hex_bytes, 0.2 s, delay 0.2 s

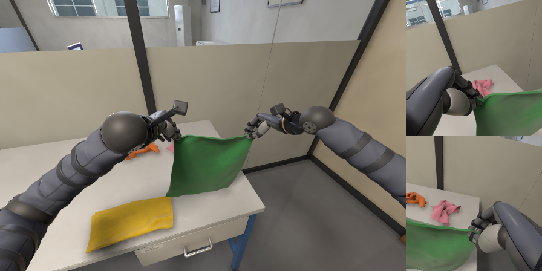R 165 341 484, -49 86 15, -9 -22 97, 0, tips 16 46 121, 20 58 125, 4 55 124, -12 52 122, -27 54 109. L -81 287 411, 36 85 39, 28 29 -91, 0, tips 15 -41 125, 22 -49 125, 4 -49 126, -12 -47 121, -28 -49 109. Base. Head 0 35. Camera 1442, 0 57 82, 100 0 0

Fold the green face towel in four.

82B7B378C8347CF745FFF8008008008008008008008008008008008008008008007CC87C83F7D28067DBFF7800800800800800800800800800800800800800800800800800800800800
